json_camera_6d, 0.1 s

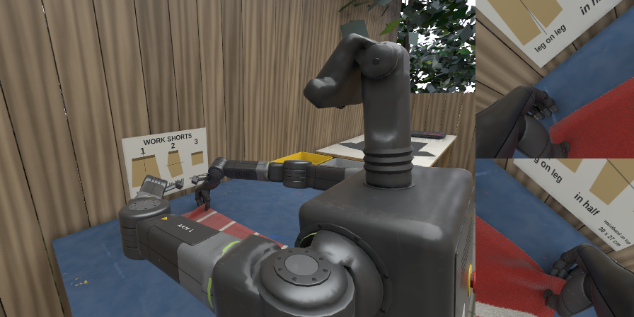R -148 215 1041, 4 97 24, -68 -15 72, 26, tips 16 30 123, 20 67 125, 5 74 125, -12 69 121, -28 72 109. L -335 247 896, -3 95 32, 68 26 -69, 52, tips 15 -14 124, 21 -80 126, 4 -81 125, -12 -81 121, -28 -83 109. Base. Camera 491, -3 -97 -26
{"right": {"position": [-0.148, 0.215, 1.041], "rotation": [-0.733, 0.193, -0.652, -0.679, -0.154, 0.718], "gripper": 0.026, "thumb": [0.016, 0.030, 0.123], "index": [0.020, 0.067, 0.125], "middle": [0.005, 0.074, 0.125], "ring": [-0.012, 0.069, 0.121], "little": [-0.028, 0.072, 0.109]}, "left": {"position": [-0.335, 0.247, 0.896], "rotation": [0.732, -0.196, 0.652, 0.680, 0.257, -0.686], "gripper": 0.052, "thumb": [0.015, -0.014, 0.124], "index": [0.021, -0.080, 0.126], "middle": [0.004, -0.081, 0.125], "ring": [-0.012, -0.081, 0.121], "little": [-0.028, -0.083, 0.109]}, "base": [0.000, 0.000, 0.000]}

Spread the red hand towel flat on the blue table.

{"right": {"position": [-0.148, 0.215, 1.041], "rotation": [-0.734, 0.193, -0.651, -0.678, -0.155, 0.718], "gripper": 0.028, "thumb": [0.015, 0.027, 0.124], "index": [0.020, 0.067, 0.125], "middle": [0.004, 0.073, 0.124], "ring": [-0.012, 0.067, 0.122], "little": [-0.028, 0.068, 0.109]}, "left": {"position": [-0.335, 0.247, 0.896], "rotation": [0.732, -0.196, 0.652, 0.680, 0.257, -0.686], "gripper": 0.052, "thumb": [0.015, -0.014, 0.124], "index": [0.021, -0.080, 0.126], "middle": [0.004, -0.080, 0.125], "ring": [-0.012, -0.081, 0.122], "little": [-0.027, -0.083, 0.109]}, "base": [0.000, 0.000, 0.000]}
